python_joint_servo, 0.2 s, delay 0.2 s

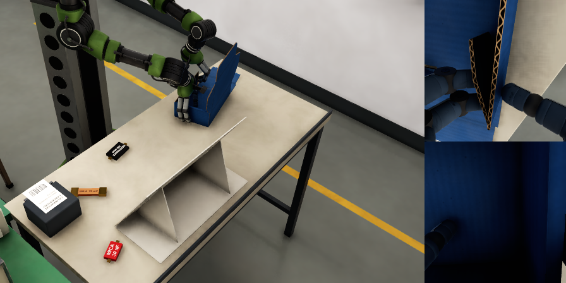R joints -12 -7 85 41 -64 85, 431 -84 819, 18 0 -98, -2 -100 0, 76, tips 0 -47 145, 12 46 147, -12 46 146. L joints -23 -3 86 10 -107 22, 392 83 837, 24 -1 -97, -97 3 -24, 10, tips 0 14 130, 12 -18 131, -12 -8 131. Torso joints 784. Base. Camera 941 -1391 2012, -22 69 -69, 93 35 5
right.servo_j([-0.212, -0.126, 1.476, 0.721, -1.114, 1.487])
right.gripper.move(0.076)
right.move_thumb(0.000, -0.047, 0.145)
right.move_index(0.012, 0.046, 0.147)
right.move_middle(-0.012, 0.046, 0.146)
left.servo_j([-0.401, -0.048, 1.494, 0.168, -1.870, 0.390])
left.gripper.move(0.010)
left.move_thumb(0.000, 0.014, 0.130)
left.move_index(0.012, -0.018, 0.131)
left.move_middle(-0.012, -0.008, 0.131)
torso.move(0.784)
base.move(0.000, 0.000, 0.000)

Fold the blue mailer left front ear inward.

right.servo_j([-0.214, -0.124, 1.438, 0.728, -1.091, 1.471])
right.gripper.move(0.073)
right.move_thumb(0.000, -0.047, 0.147)
right.move_index(0.012, 0.045, 0.147)
right.move_middle(-0.012, 0.042, 0.147)
left.servo_j([-0.403, -0.048, 1.497, 0.169, -1.874, 0.392])
left.gripper.move(0.000)
left.move_thumb(0.000, 0.003, 0.122)
left.move_index(0.012, -0.009, 0.126)
left.move_middle(-0.012, -0.001, 0.126)
torso.move(0.783)
